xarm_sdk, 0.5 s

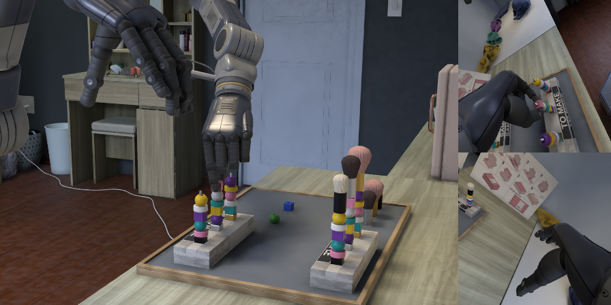R 460 -244 1098, 0 0 -100, 100 0 0, 96, tips 15 -12 123, 21 106 124, 4 106 125, -13 107 122, -28 104 102. L 420 76 922, 0 0 -100, -23 97 0, 5, tips 15 -32 124, 16 -59 125, 6 -44 66, -10 -42 58, -22 -41 53. Base. Camera 822 -856 1198, -37 90 -22, 92 38 1
right.set_servo_cartesian([459.9, -244.3, 1097.9, -179.9, 0.1, 90.0])
right.set_gripper_position(850)
right.move_thumb(14.9, -12.0, 123.1)
right.move_index(21.1, 105.6, 124.2)
right.move_middle(3.9, 106.3, 125.3)
right.move_ring(-12.5, 106.7, 121.6)
right.move_little(-28.2, 104.3, 102.2)
left.set_servo_cartesian([419.6, 75.8, 922.0, 180.0, -0.2, -166.9])
left.set_gripper_position(40)
left.move_thumb(15.1, -32.0, 124.3)
left.move_index(16.1, -59.0, 125.1)
left.move_middle(6.2, -44.1, 65.5)
left.move_ring(-9.8, -41.6, 58.2)
left.move_little(-21.7, -41.2, 52.7)
base.move(0.0, 0.0, 0.0)

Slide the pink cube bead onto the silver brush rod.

right.set_servo_cartesian([459.9, -244.2, 1097.9, -179.9, 0.1, 90.0])
left.set_servo_cartesian([420.1, 75.6, 925.2, 179.9, -0.2, -166.9])
left.set_gripper_position(98)
left.move_thumb(14.9, -26.9, 124.5)
left.move_index(15.9, -64.0, 125.3)
left.move_middle(6.1, -44.1, 65.4)
left.move_ring(-10.0, -41.0, 58.6)
left.move_little(-21.4, -41.2, 52.7)
base.move(-0.1, 0.0, 0.0)
